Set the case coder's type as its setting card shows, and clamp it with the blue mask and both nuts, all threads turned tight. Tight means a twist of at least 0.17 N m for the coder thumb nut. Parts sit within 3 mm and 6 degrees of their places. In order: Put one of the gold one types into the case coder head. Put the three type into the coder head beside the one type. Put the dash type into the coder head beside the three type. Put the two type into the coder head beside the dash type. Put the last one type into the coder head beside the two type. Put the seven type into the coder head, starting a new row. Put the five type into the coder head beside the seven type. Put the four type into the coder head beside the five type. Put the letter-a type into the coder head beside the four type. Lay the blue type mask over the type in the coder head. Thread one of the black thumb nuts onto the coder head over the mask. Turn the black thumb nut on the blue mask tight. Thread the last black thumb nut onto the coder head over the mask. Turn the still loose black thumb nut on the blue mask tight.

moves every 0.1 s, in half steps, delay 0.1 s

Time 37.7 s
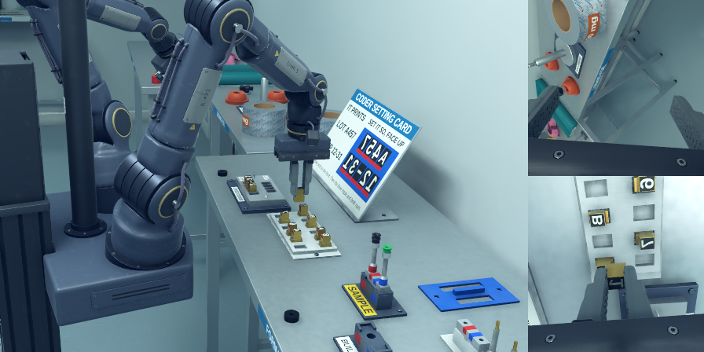C521 R523632579500600501403501475015e482532526 L451599701533571562438566458110e381532611

R418502570
R423504566e489498543
R435508558
R458518546 L498498499
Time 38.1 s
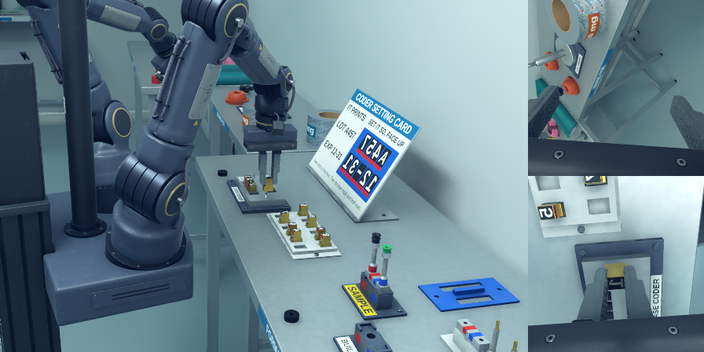C521 R506633594500600500403500475015e480532533 L451599701533571562438566458110e381532611

R478528533
R492522516
R497508505500500500500
R498498499
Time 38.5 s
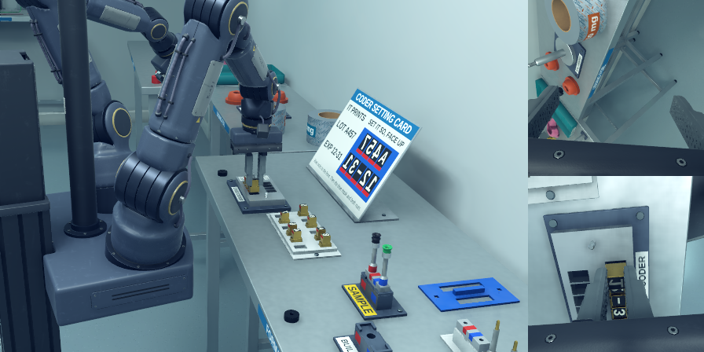C521 R500637601500600500403500475015e481532541 L451599701534571562438566458110e381532611

hold
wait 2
R501498496
hold
hold
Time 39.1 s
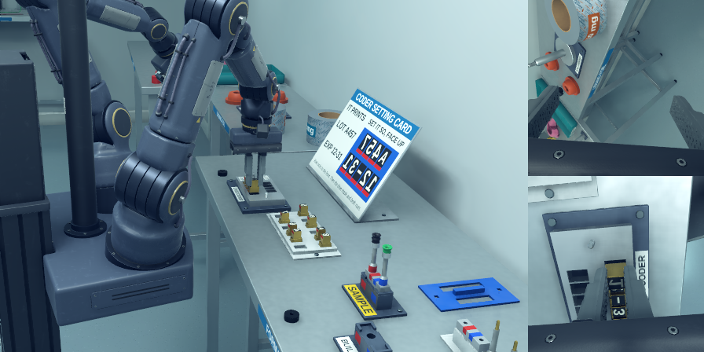C521 R500637601500600500403500475015e481532541 L451599701534571562438566458110e381532611

hold
R501502498
hold
R499504497
R498506499
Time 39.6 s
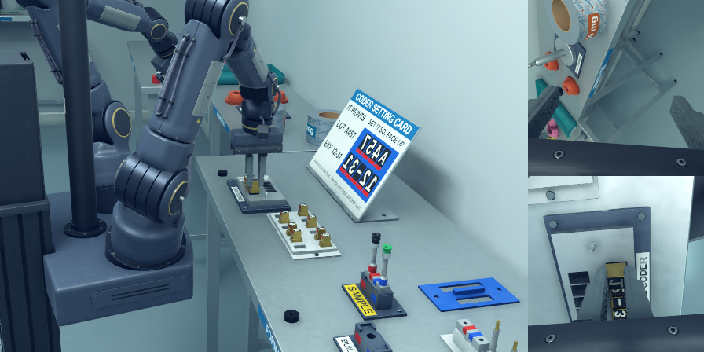C521 R501638601500600500403500475015e481533541 L451599701534571562438566458110e381532611

R498508499
R498508499
hold
hold
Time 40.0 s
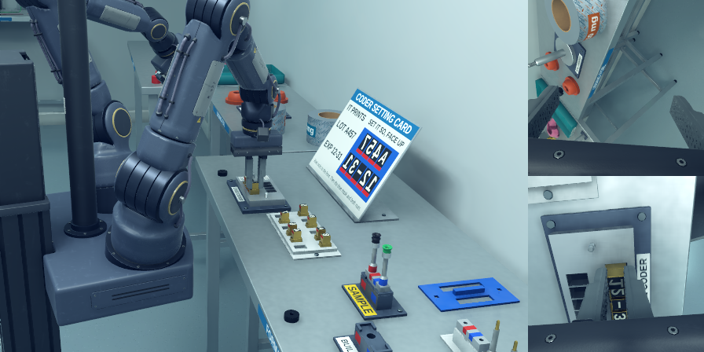C521 R500639601500600500403500475015e482533542 L451599701534571562438566458110e381532611

hold
R499506497
R499514497
R499514497
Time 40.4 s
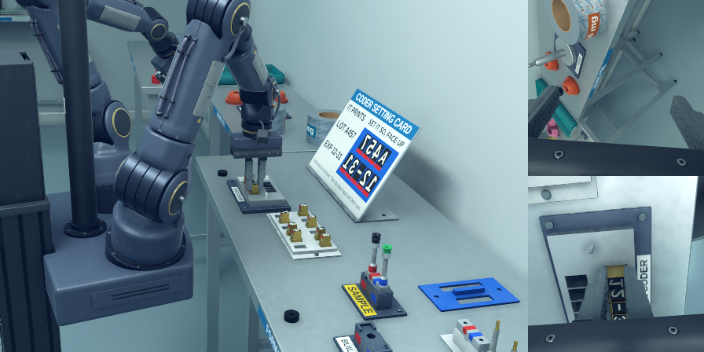C521 R500641601500600500403500475015e482533542 L451599701534571562438566458110e381532611

R499508497500500500511
hold
hold
hold
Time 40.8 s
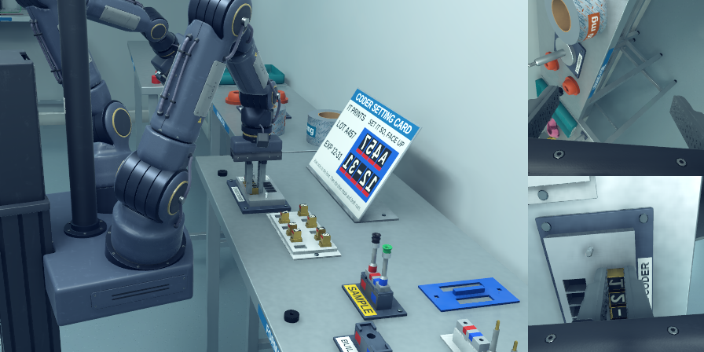C521 R501642601500600500403500475015e482533543 L451599701534571562438566458110e381532611

hold
hold
R498494499
R501474496
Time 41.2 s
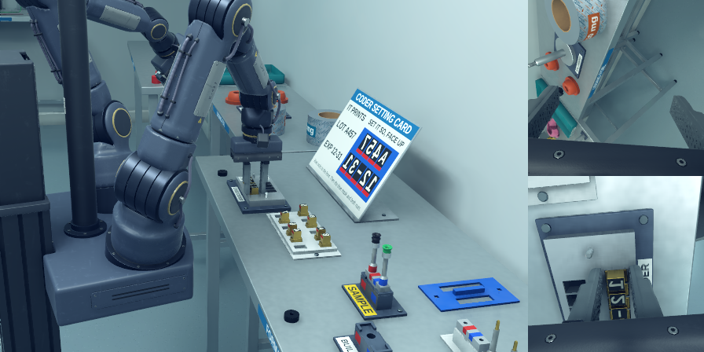C521 R501642601500600500403500475026e482533543 L451599701534571562438566458110e381532611

R505456489500500500503
R519464464
R532482437
R541496419
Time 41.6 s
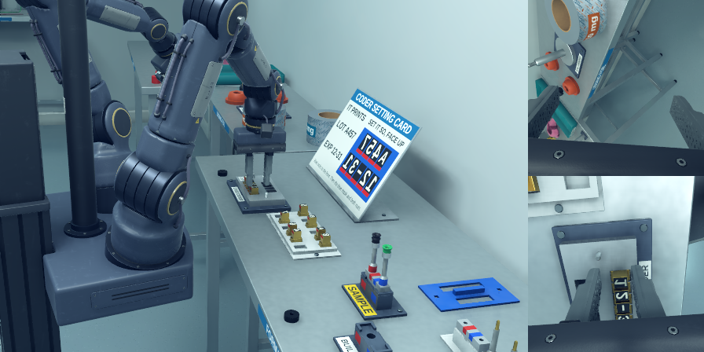C521 R502636598500600500403500475029e481532537 L451599701534571562438566458110e381532611

R546500413
R546502413
R543502416
R532510433
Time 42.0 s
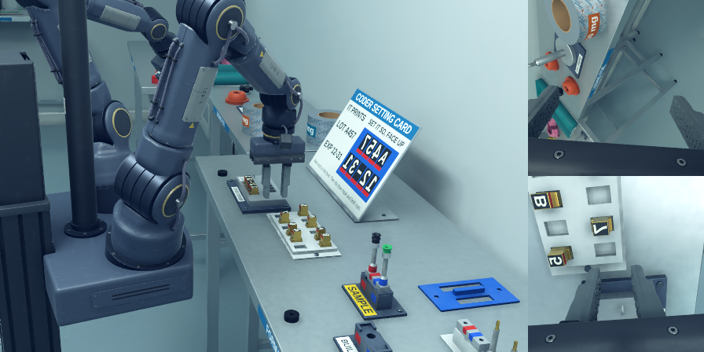C521 R513636578500600500403500475029e480532525 L451599701534571562438566458110e381532611

R526522450
R512534474
R504536491
R498524499
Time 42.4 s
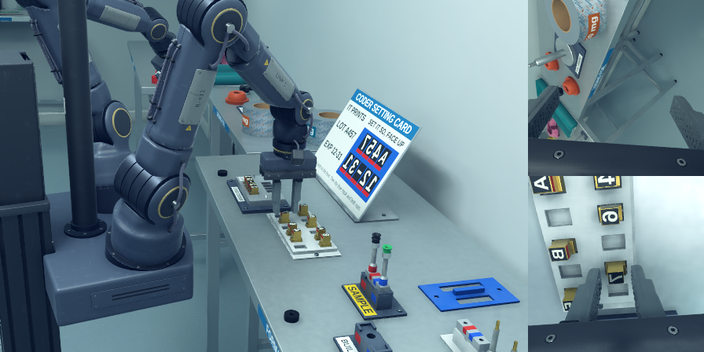C521 R518641570500600500403500475029e480532522 L451599701534571562438566458110e381532611

hold
hold
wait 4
R499500502
hold
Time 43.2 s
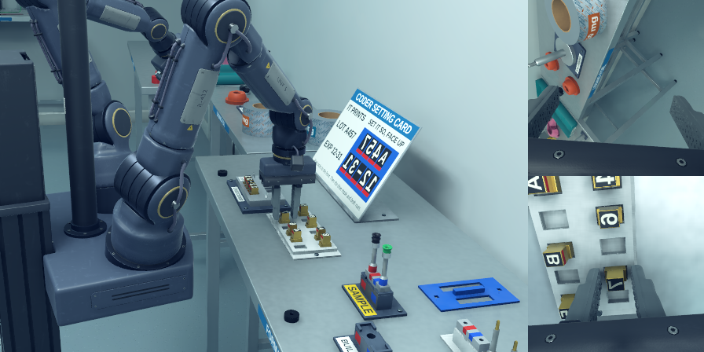C521 R517643570500600500403500475029e482532524 L451599701534571562438566458110e381532611

hold
hold
R498498499500500500479
hold
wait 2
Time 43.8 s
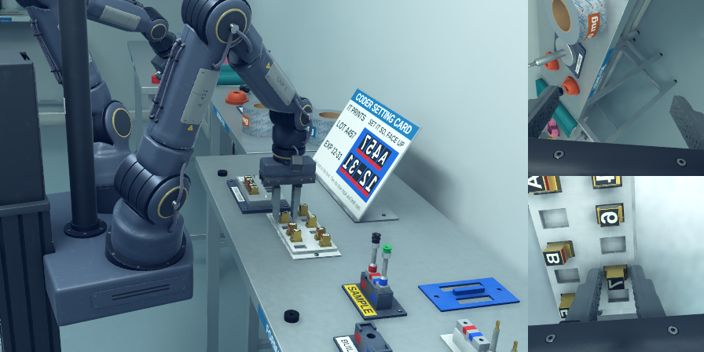C521 R517643570500600500403500475024e482532524 L451599701534571562438566458110e381532611

hold
hold
R498494499
R498472499
R499450502
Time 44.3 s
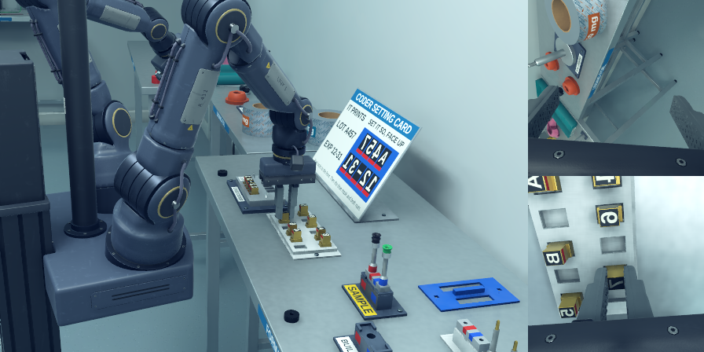C521 R517643570500600500403500475015e482532524 L451599701534571562438566458110e381532611

R496446517
R492454538
R487474568
R481492591
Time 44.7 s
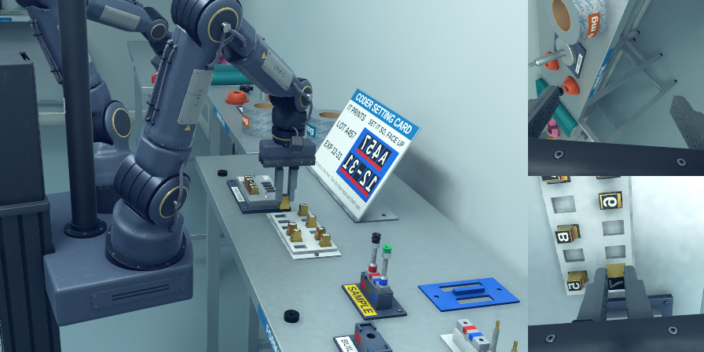C521 R517633574500600500403500475015e478532521 L451599701534571562438566458110e381532611

R479502601
R480502604e517506580
R479500601
R478500598
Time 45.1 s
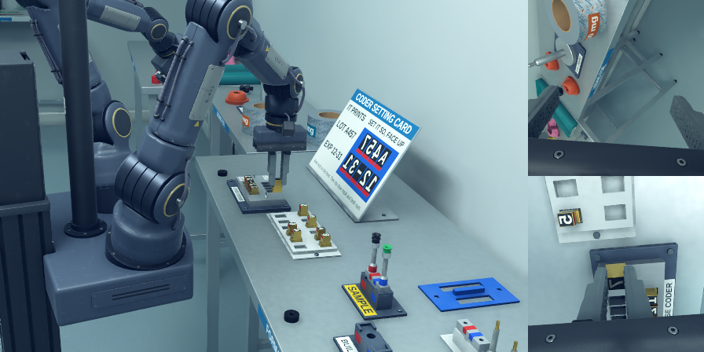C521 R513633594500600499403500475015e483533535 L451599701533571562438566458110e381532610

R480504592
R483508577
R487518556
R491526535
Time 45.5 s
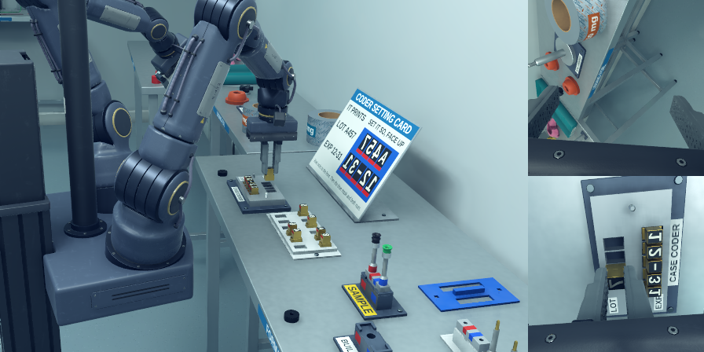C521 R509634613500600499403500475015e485536550 L451599701533571562438566458110e381532610

R496520517
R498506503
hold
hold
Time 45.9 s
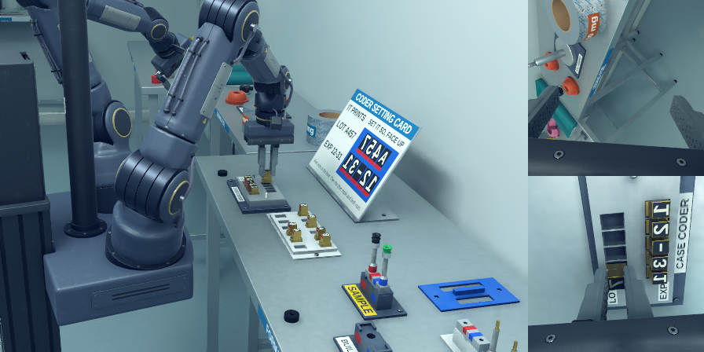C521 R508638618500600500403500475015e486538555 L451599701534571562438566458110e381532611

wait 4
R499500497
R499502497
R499504497
R498504499
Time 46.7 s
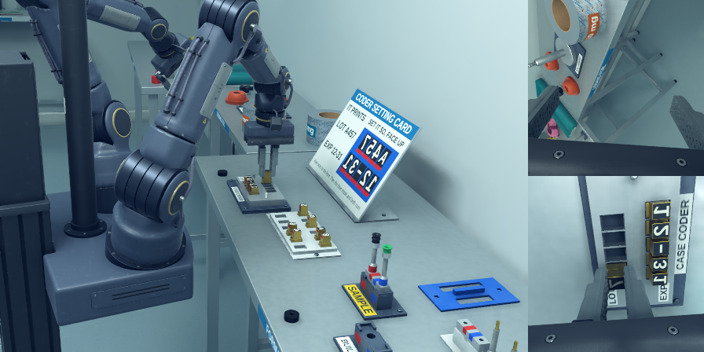C521 R508638618500600500403500475015e486538555 L451599701534571562438566458110e381532611

R498506499
R497508498
hold
hold
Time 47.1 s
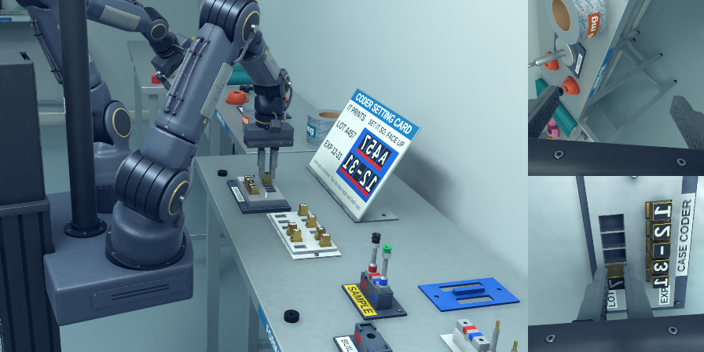C521 R507640618500600500403500475015e486538556 L451599701534571562438566458110e381532611

hold
R499506497
R499512497
R499512497
R499508497500500500511
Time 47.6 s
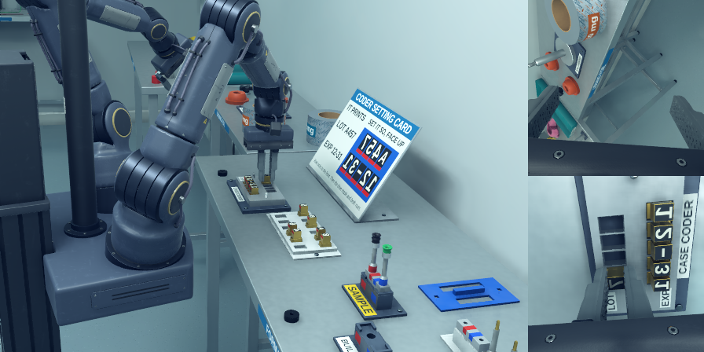C521 R507641618500600500403500475015e486538557 L451599701534571562438566458110e381532611

hold
hold
hold
hold
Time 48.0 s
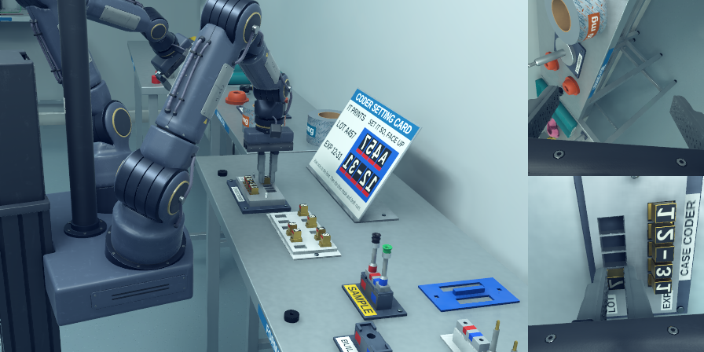C521 R507642618500600500403500475019e487538557 L451599701534571562438566458110e381532611

hold
R499494497
R502472494
R507452486500500500503
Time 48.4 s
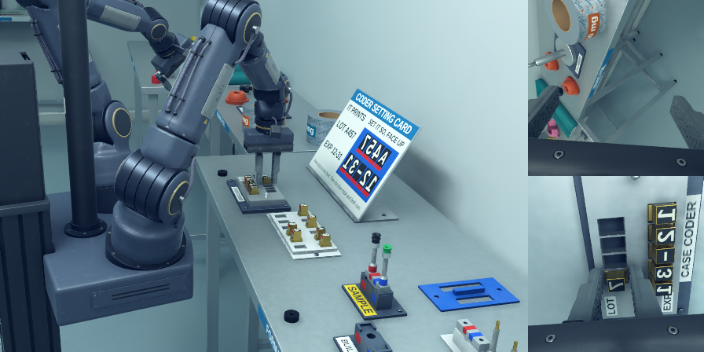C521 R508642618500600500403500475026e487539557 L451599701534571562438566458110e381532611

R522460455
R539482423
R549498403
R552500400
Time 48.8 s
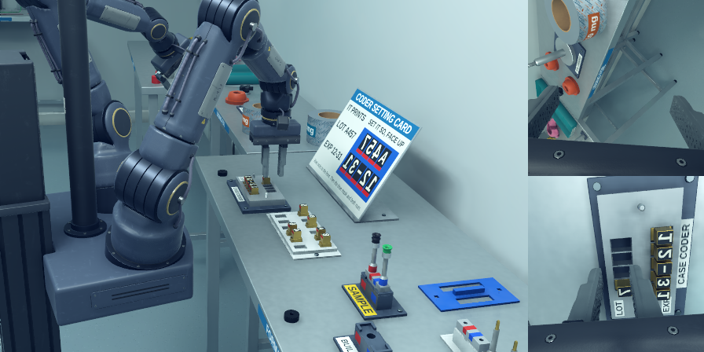C521 R512635609500600500403500475026e486536548 L451599701534571562438566458110e381532611

R553500398
R549502403
R543510416
R533518435
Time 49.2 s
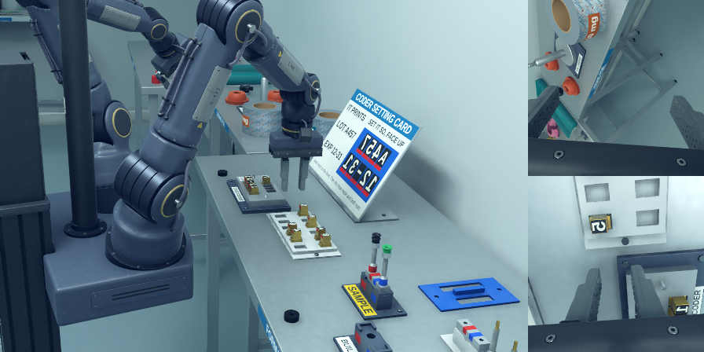C521 R524636589500600500403500475029e487534534 L451599701534571562438566458110e381532611

R519532460
R505538484
R499526497
R499510502
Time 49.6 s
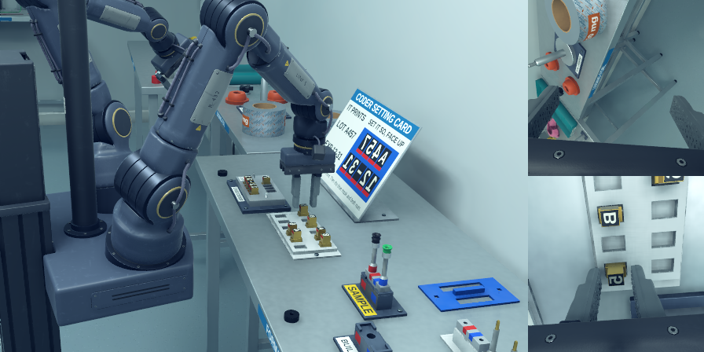C521 R528642580500600500403500475029e489535532 L451599701534571562438566458110e381532611

hold
hold
R498498499
hold
R498498499500500500479
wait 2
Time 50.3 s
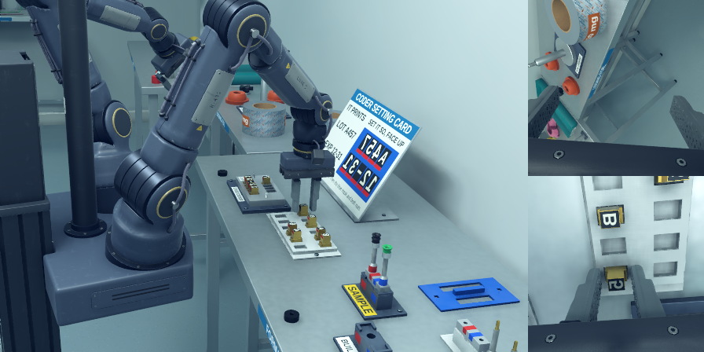C521 R528643580500600500403500475029e490535533 L451599701534571562438566458110e381532611

hold
hold
hold
hold
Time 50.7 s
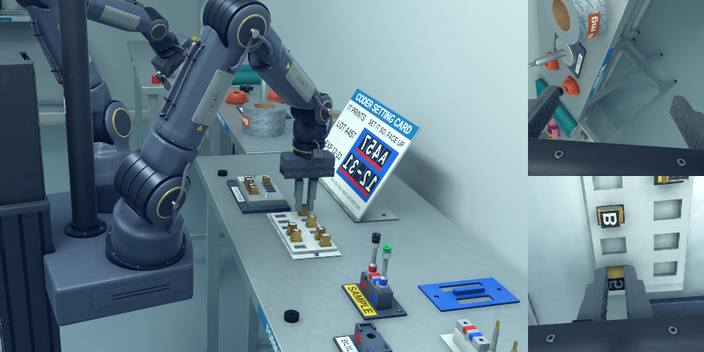C521 R528643580500600500403500475015e490535533 L451599701534571562438566458110e381532611

hold
R498484499
R498460499
R493444507
R482448524
R468464548
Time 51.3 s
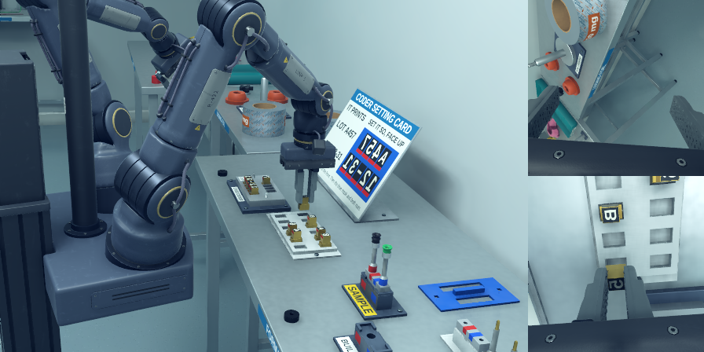C521 R528637581500600500403500475015e487534530 L451599701534571562438566458110e381532611

R456486571
R447498585e496500553
R445500588
R446502586
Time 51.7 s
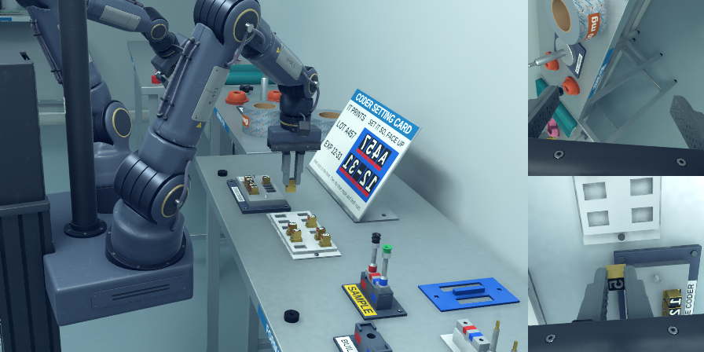C521 R520632594500600500403500475015e486534536 L451599701533571562438566458110e381532611

R453506575
R464512558
R477524542
R488526526
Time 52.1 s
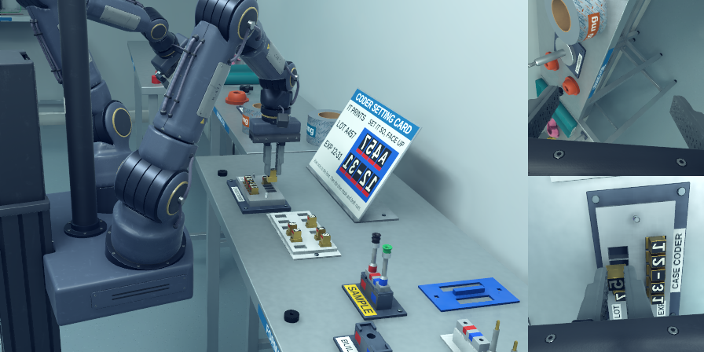C521 R511633609500600499403500475015e485535548 L451599701533571562438566458110e381532611

hold
R499500502501500498500
R499498497
hold
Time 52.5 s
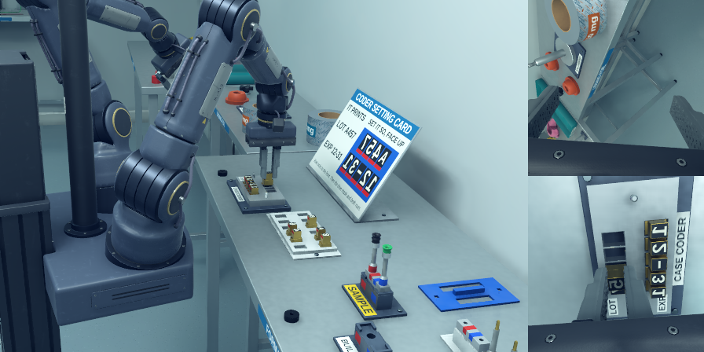C521 R509637614500600500403500475015e486536552 L451599701534571562438566458110e381532611

hold
R498500499
R498502499
R498504499
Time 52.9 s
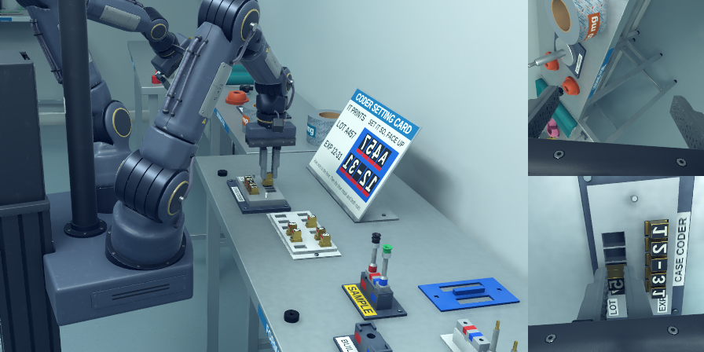C521 R509638614500600500403500475015e486536552 L451599701534571562438566458110e381532611

R501506498
R501508498
R499506497
hold
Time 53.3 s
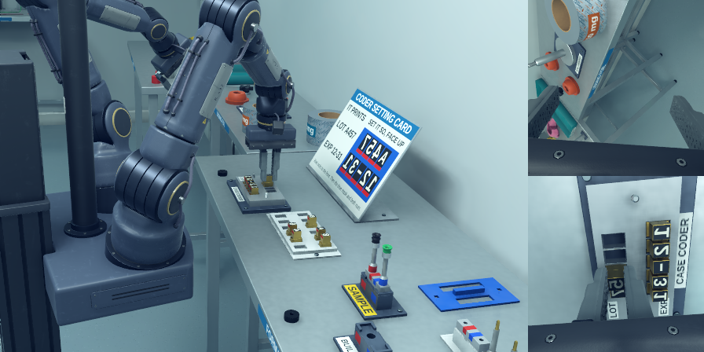C521 R509639614500600500403500475015e486537552 L451599701534571562438566458110e381532611

hold
hold
R498506499
R498512499
R499512497
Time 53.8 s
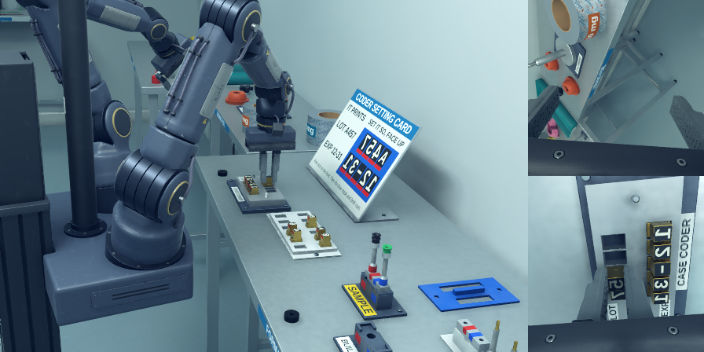C521 R509640614500600500403500475015e487537553 L451599701534571562438566458110e381532611

R499508497500500500511
hold
hold
hold
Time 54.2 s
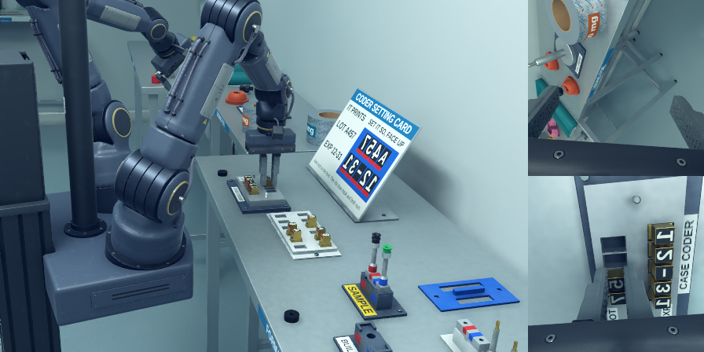C521 R509642614500600500403500475015e487537554 L451599701534571562438566458110e381532611

hold
hold
R499494497
R500474493
R503454481500500500503
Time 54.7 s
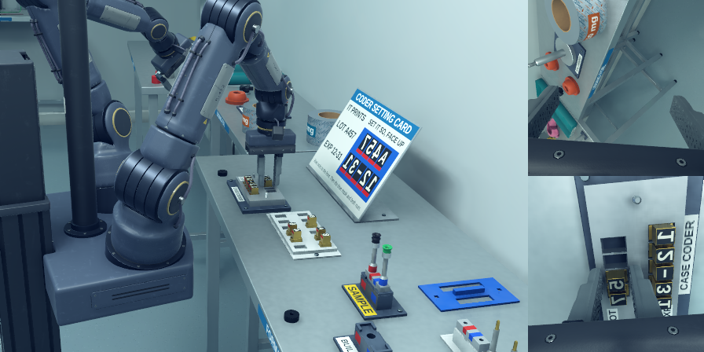C521 R509642613500600500403500475026e487537554 L451599701534571562438566458110e381532611

R509462446
R517484413
R521498392
R521500392
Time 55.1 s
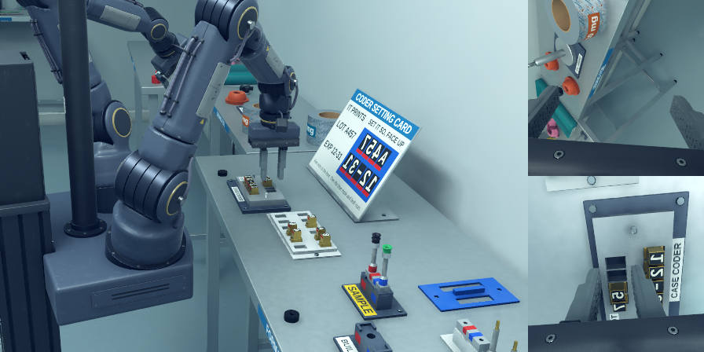C521 R511635603500600500403500475029e485534543 L451599701534571562438566458110e381532611

R520500389
R521500392
R522500390
R521500392
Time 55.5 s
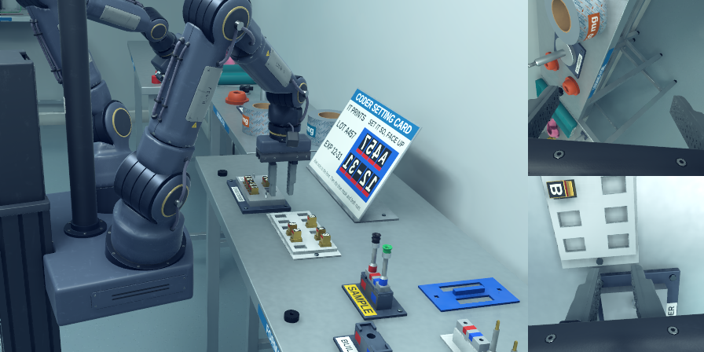C521 R516636581500600500403500475029e482532526 L451599701534571562438566458110e381532611

R521500392
R520500393
R519508405
R515518426
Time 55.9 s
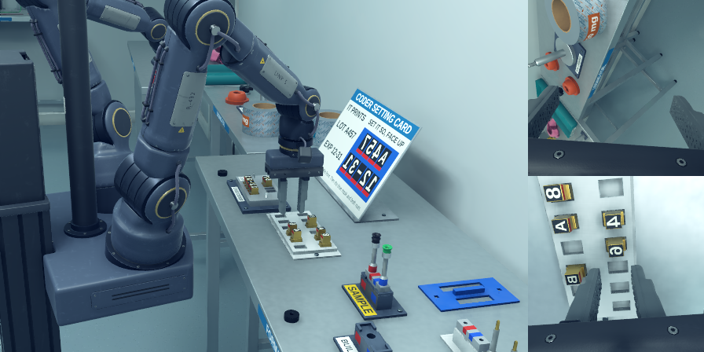C521 R520636561500600500403500475029e475532514 L451599701534571562438566458110e381532611

R508530459
R501538484
R499528497
hold
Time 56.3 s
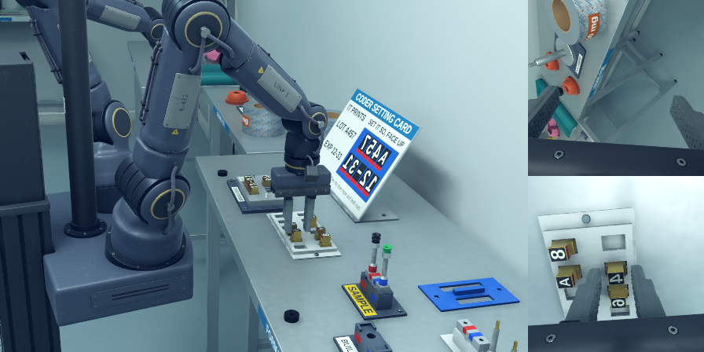C521 R523641548500600500403500475029e475532512 L451599701534571562438566458110e381532611

hold
hold
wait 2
R499500502
hold
